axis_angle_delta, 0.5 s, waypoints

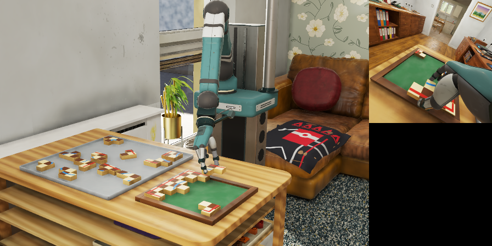R 573 271 61, -1 35 -94, 100 0 -1, 36, tips 15 12 125, 15 82 125, 7 44 65. Base. Camera 1786 1024 610, -79 -56 -27, -58 82 0

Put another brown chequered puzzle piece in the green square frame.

position: 2.1 1.0 -0.8; rotation: 0.66 -0.75 -0.04 0.7; gripper: 2.1; thumb: 0.0 0.6 0.0; index: 0.1 -0.7 -0.1; middle: 0.0 0.1 -0.1
base: 0.0 0.0 0.0
